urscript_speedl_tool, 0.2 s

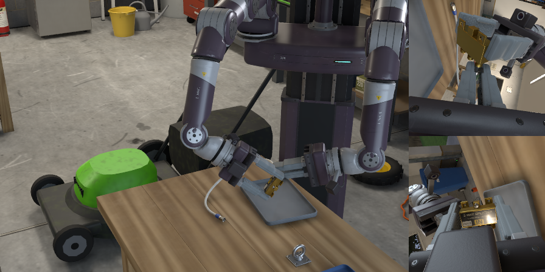R 150 714 1200, 83 53 -18, -54 84 -4, 54. L 172 700 1248, -95 25 19, -26 -97 -2, 10. Camera 818, -1 43 90, 100 2 0

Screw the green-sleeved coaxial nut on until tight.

speedl(in_tool([0.000, 0.000, 0.000, 0.00, 0.00, 0.00]), a=5) # right
rq_move(135) # right
speedl(in_tool([0.000, 0.007, 0.002, 0.79, -0.01, -0.23]), a=5) # left
rq_move(255) # left
